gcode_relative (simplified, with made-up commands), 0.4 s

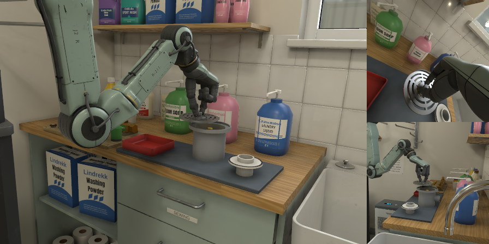R 520 24 1078, 6 0 -100, 100 8 6, 2, tips 20 40 149, 22 71 150, 8 53 77, -14 50 69. Camera -179 -670 1265, 65 72 -23, 75 -66 4

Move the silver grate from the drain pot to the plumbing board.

G91 G1 X-62.6 Y18.0 Z-0.6 A0.3 B0.1 C-14.7 S0.0
M100 (ring) 0.0 0.8 -1.1
